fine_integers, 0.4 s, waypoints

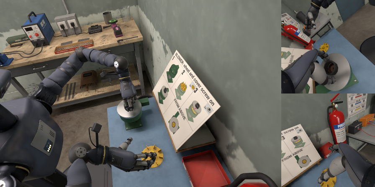R 532 -134 204, 60 52 -60, 67 -74 3, 96, tips 15 -12 123, 21 106 124, 4 106 125, -13 107 122, -28 104 102. L 498 163 140, 0 1 -100, -7 100 1, 64, tips 15 -7 124, 23 -87 125, 6 -86 125, -10 -41 66, -22 -39 60. Base. Camera 555 -423 779, 2 71 -70, 98 -15 -12
53178,-13398,20388,-23937,-9411,-12116,9600,1494,-1204,12306,2111,10563,12425,395,10632,12533,-1255,10667,12163,-2815,10435,10223,49770,16330,14018,-1051,31387,118,6410,1523,-735,12445,2344,-8664,12534,626,-8627,12509,-1022,-4062,6566,-2165,-3878,5951,0,0,0

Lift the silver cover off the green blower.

53214,-13380,20363,-23930,-9415,-12111,9600,1492,-1200,12307,2112,10562,12425,393,10631,12533,-1256,10666,12164,-2816,10434,10224,49785,16207,13595,13332,28499,46,6410,1525,-744,12446,2342,-8659,12537,626,-8644,12511,-1026,-4070,6578,-2139,-3870,5945,-8,-1,-5
